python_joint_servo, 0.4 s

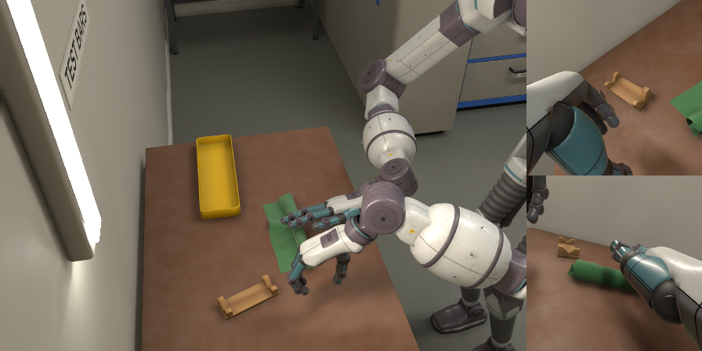R joints 48 31 -72 112 -26 -73 103, 640 20 805, 49 24 -84, 86 -29 42, 35, tips 72 128 91, 38 177 120, 6 189 126. L joints 48 33 -29 105 30 -79 24, 742 202 911, 0 0 -100, -99 16 0, 56, tips 21 -20 154, 30 -96 154, 6 -96 155. Torso joints 512. Base. Camera 1069 928 1897, -21 -73 -65, -95 31 -4
right.servo_j([0.840, 0.544, -1.256, 1.947, -0.454, -1.267, 1.798])
right.gripper.move(0.035)
right.move_thumb(0.072, 0.128, 0.091)
right.move_index(0.038, 0.177, 0.120)
right.move_middle(0.006, 0.189, 0.126)
left.servo_j([0.845, 0.585, -0.501, 1.839, 0.527, -1.386, 0.421])
left.gripper.move(0.056)
left.move_thumb(0.021, -0.020, 0.154)
left.move_index(0.030, -0.096, 0.154)
left.move_middle(0.006, -0.096, 0.155)
torso.move(0.512)
base.move(0.000, 0.000, 0.000)

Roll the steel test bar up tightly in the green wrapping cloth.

right.servo_j([0.812, 0.551, -1.275, 1.999, -0.484, -1.313, 1.798])
right.gripper.move(0.034)
right.move_thumb(0.072, 0.128, 0.092)
left.servo_j([0.846, 0.585, -0.501, 1.839, 0.527, -1.388, 0.421])
left.move_thumb(0.021, -0.019, 0.154)
left.move_middle(0.006, -0.097, 0.155)
